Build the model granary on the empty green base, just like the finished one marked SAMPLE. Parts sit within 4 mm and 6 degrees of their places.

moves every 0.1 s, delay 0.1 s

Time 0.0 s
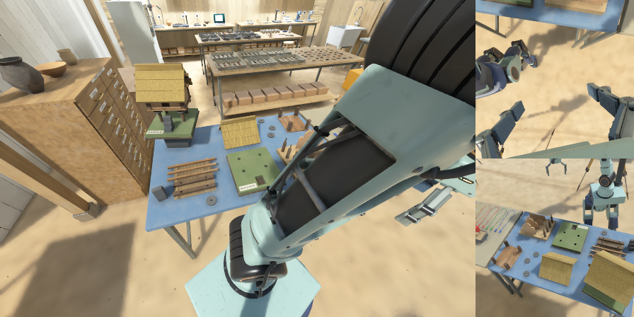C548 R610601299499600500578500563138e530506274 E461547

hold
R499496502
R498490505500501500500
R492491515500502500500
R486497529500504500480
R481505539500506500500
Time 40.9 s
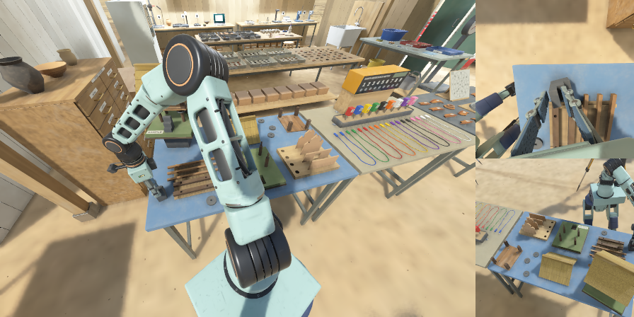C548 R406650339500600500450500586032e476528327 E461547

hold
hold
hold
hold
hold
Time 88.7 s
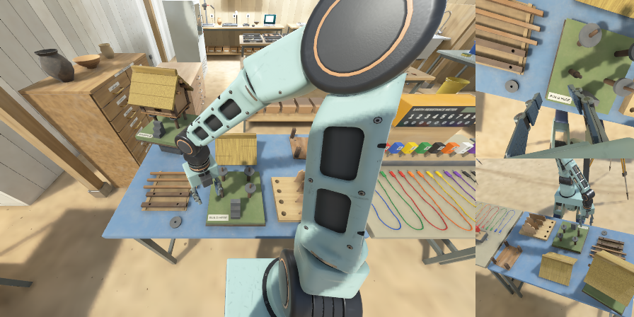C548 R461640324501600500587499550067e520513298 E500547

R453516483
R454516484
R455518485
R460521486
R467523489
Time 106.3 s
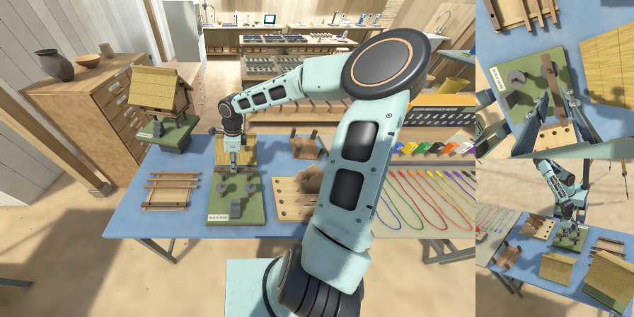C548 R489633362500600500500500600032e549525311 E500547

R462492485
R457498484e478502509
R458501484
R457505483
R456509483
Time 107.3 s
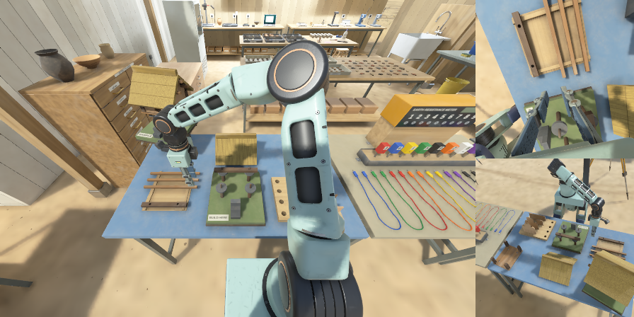C548 R441638342501600499500501600032e517531320 E500547

R454514482
R454515481
R456517482
R460520484
R467521487500500501500
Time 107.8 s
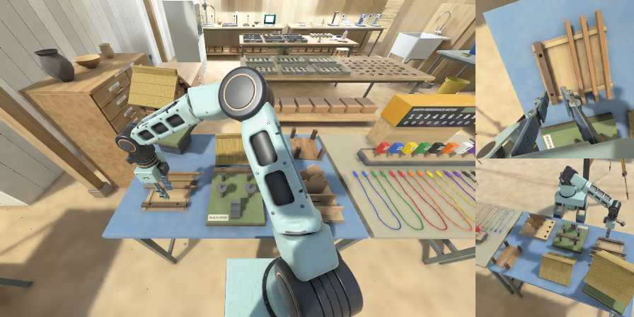C548 R417647333501600499500501600032e496541322 E500547

R480520492e483518504
R493517497
R499511500
R500506500
hold
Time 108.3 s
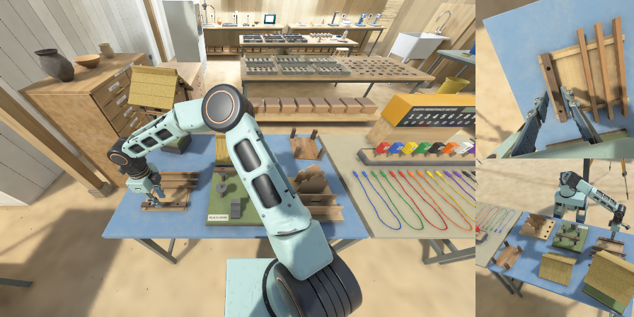C548 R412655330500600499500501600032e490547323 E500547

R501501501
hold
R500500500
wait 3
R500505500
R500510500500499500500
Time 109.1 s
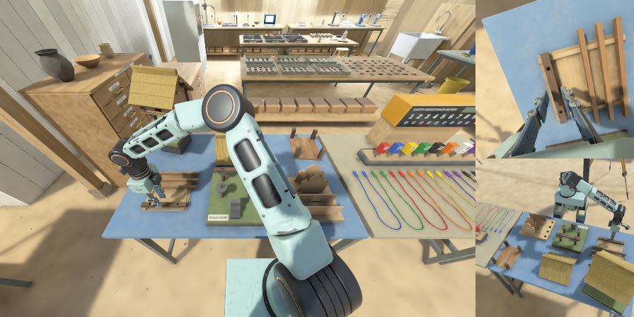C548 R412655330500600499500501600032e490547323 E500547

R500516499
R500518499
R500515500
R500510500
hold
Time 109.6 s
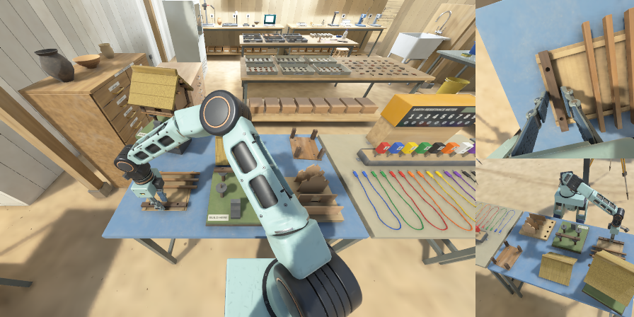C548 R412663330500600499499501600032e488551324 E500547

hold
R500500500500500500468
R500500500
hold
hold
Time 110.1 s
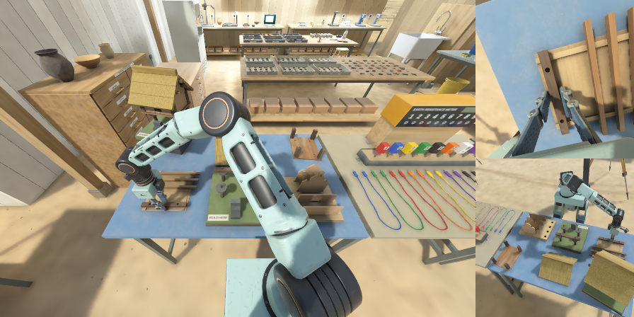C548 R412664330500600499499501600020e488551324 E500547

hold
hold
hold
hold
R501492500
R503482501
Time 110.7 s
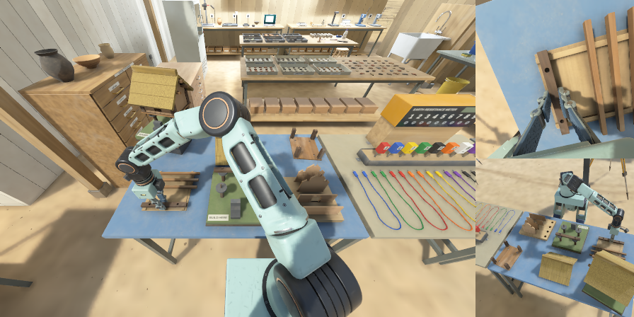C548 R412663330500600499499501600019e489550324 E500547

R513472502
R525467503
R534464504e536471496
R538464505e540472494
R541467505e540472490
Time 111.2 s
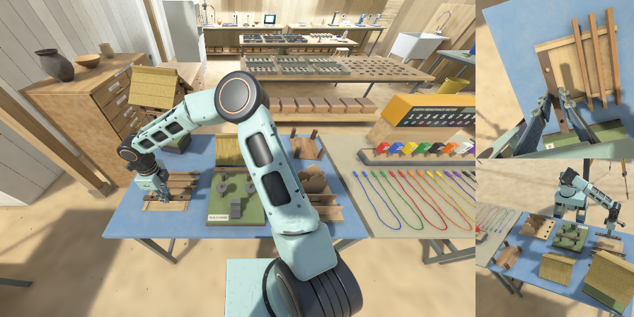C548 R424647332499600500499500600019e504536321 E500547

R543469505e540473487
R545472505e540475484
R547476505e540477481
R549480506e539479479
R550483506e538481478
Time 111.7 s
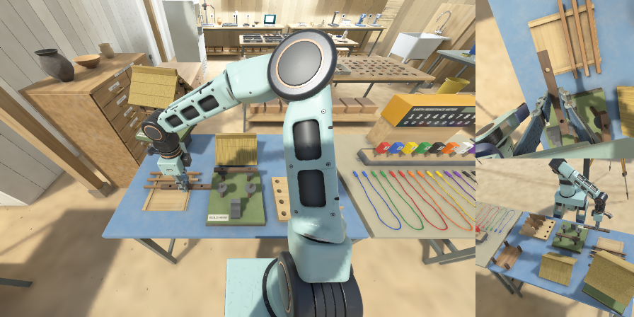C548 R448631335499600500499500600019e527521311 E500547

R552487506e537483476
R552492506500500499500e534486475
R552496506e531489475
R552499506e529492477
R548504506e525495482
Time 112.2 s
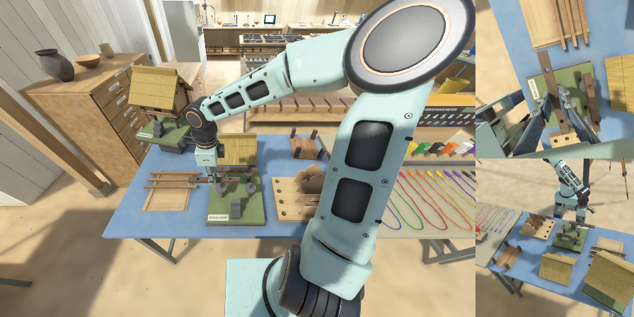C548 R477626338499600500499500600019e545514297 E500547

R541509505e520498487
R524513503e510501497
R510515501e503503504
R502512500e499502506
R500507500e499501504
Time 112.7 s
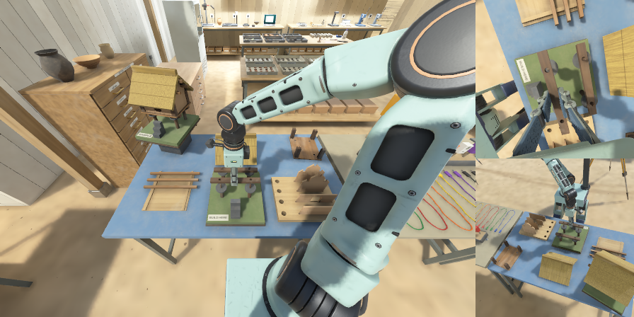C548 R491632340500600499499501600019e551515296 E500547

Re500500502
hold
R500500500
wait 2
R500501500500501500500
R500503500
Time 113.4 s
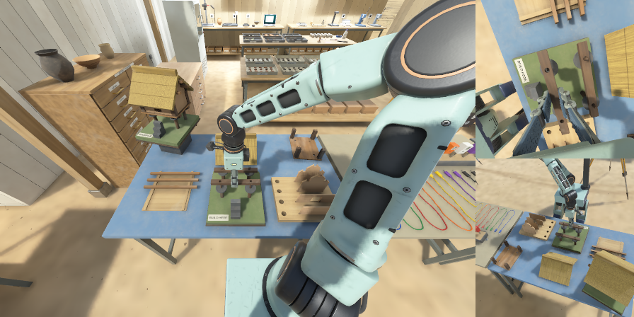C548 R491633340500600499499501600019e551515297 E500547

R500504500
R500503500
R500505500
R500507500
R500511500
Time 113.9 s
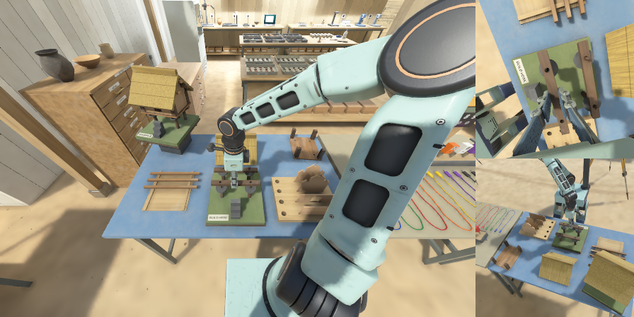C548 R491636340500600499500501600019e550516298 E500547

R500514500
R500513500
R500508500
R500504500
hold
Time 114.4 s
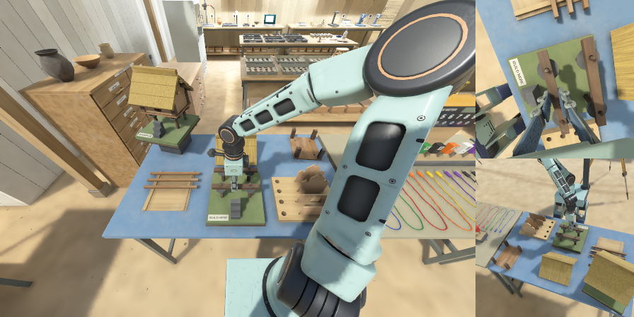C548 R491641340500600499500501600019e549518302 E500547

hold
R500502500500500500513
hold
hold
hold
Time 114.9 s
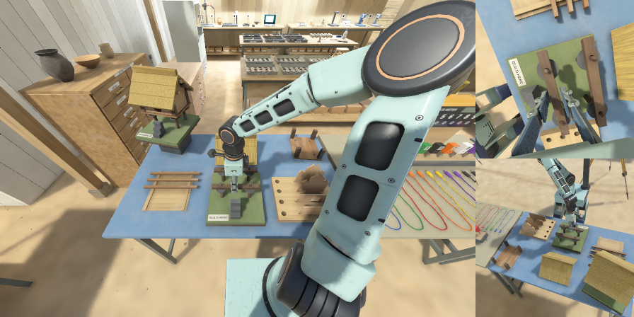C548 R491642340500600499500501600032e550518302 E500547

hold
hold
R500491500
R501482500
R505476503500502500500
R510474508500506500500
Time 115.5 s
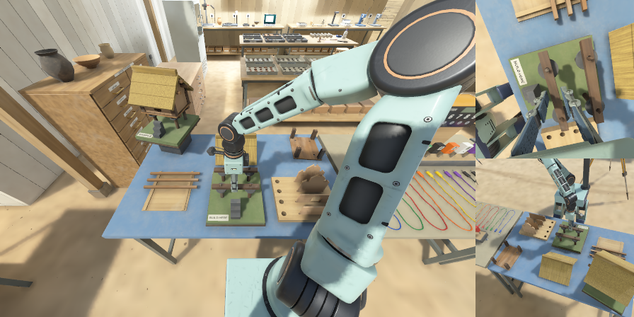C548 R492637340500600500500500600032e550515297 E500547

R520482515500511500500e509497488
R529492522500515500500
R533498525500517500500
R533499525500518500503
R533500525500518500500
